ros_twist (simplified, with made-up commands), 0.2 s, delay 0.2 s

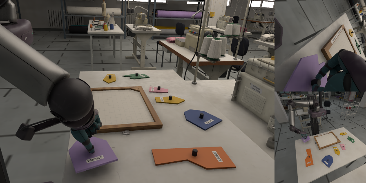R 326 -314 57, 31 5 -95, -15 99 0, 3, tips 15 33 124, 16 57 125, 7 44 69, -10 40 61, -20 39 55. Base. Camera 310 -785 427, 27 87 -40, 96 -27 4

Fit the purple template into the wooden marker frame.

twist: {linear: {x: 0.036, y: 0.159, z: 0.032}, angular: {x: -0.02, y: 0.00, z: -0.70}}
gripper: {position: 0.000}
thumb: {thumb_x: 0.000, thumb_y: 0.000, thumb_z: 0.000}
index: {index_x: 0.000, index_y: 0.000, index_z: 0.000}
middle: {middle_x: 0.000, middle_y: 0.000, middle_z: 0.000}
ring: {ring_x: 0.000, ring_y: 0.000, ring_z: 0.000}
little: {little_x: 0.000, little_y: 0.000, little_z: 0.000}
cmd_vel: {linear: {x: 0.000, y: 0.000}, angular: {z: 0.00}}
